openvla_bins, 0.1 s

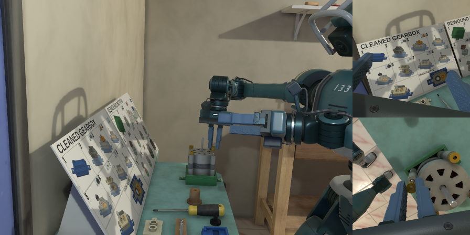R 129 96 1124, -10 99 4, -93 -10 35, 14. L 121 16 734, -93 -4 37, 35 22 91, 110. Base. Camera 453, 4 -98 -20

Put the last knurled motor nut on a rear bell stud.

128 128 128 128 128 128 18 128 128 128 128 128 128 255 128 128 128
